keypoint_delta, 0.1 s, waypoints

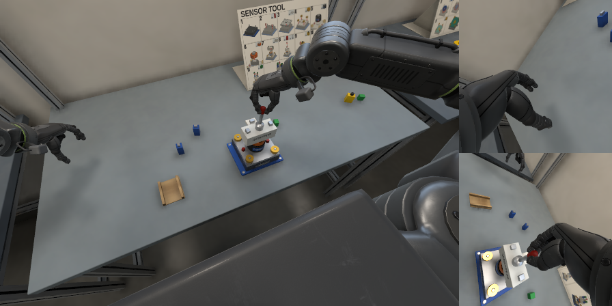R 89 366 373, 2 100 0, -89 2 46, 6, tips 12 28 104, 21 45 106, 5 50 105, -9 36 47, -18 35 42. L -442 451 306, 0 100 0, -4 0 -100, 66, tips 12 0 104, 20 -78 105, 5 -79 106, -8 -34 56, -18 -33 50. Base. Head -23 57. Camera 583, 0 84 54, 100 0 0

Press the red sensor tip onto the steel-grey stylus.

R500508499495500505507500499t502516494i497491497m500492497r500500500l500500500 L501500501499500495500500504t500500500i500500500m500499500r500500499l500500500 B500500500
